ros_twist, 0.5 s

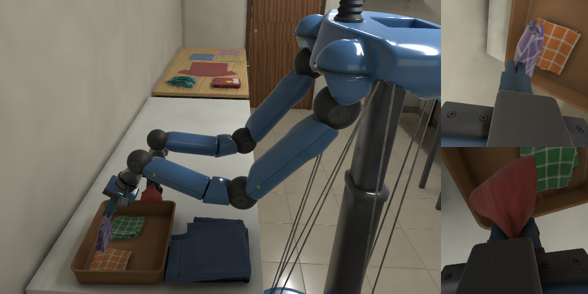R 636 -58 155, 14 0 -99, 99 1 14, 18. L 730 154 214, 53 1 -85, -85 -2 -53, 3. Base. Camera 319 1102 950, 5 -89 -45, -100 -6 2

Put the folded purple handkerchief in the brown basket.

right_twist: {linear: {x: -0.004, y: 0.024, z: -0.028}, angular: {x: 0.00, y: -0.03, z: 0.04}}
right_gripper: {position: 0.009}
left_twist: {linear: {x: 0.054, y: 0.023, z: -0.025}, angular: {x: 0.00, y: -0.05, z: 0.04}}
left_gripper: {position: 0.000}
cmd_vel: {linear: {x: 0.000, y: 0.000}, angular: {z: 0.000}}
